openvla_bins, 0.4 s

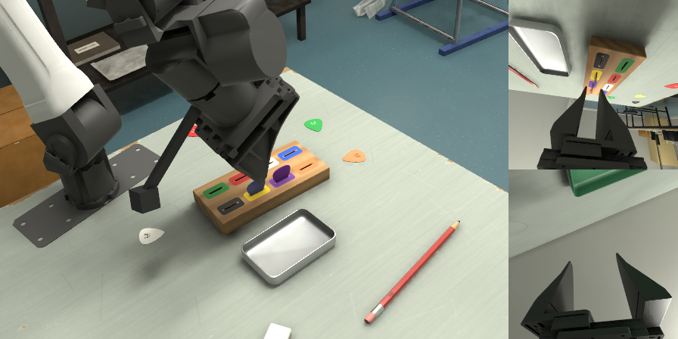R -410 370 204, 79 57 -25, 62 -69 39, 75. L -2 1 661, 53 40 75, -55 -51 66, 22. Camera 490, -8 -75 -65

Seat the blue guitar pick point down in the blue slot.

128 128 128 128 128 128 255 131 137 137 128 128 127 75
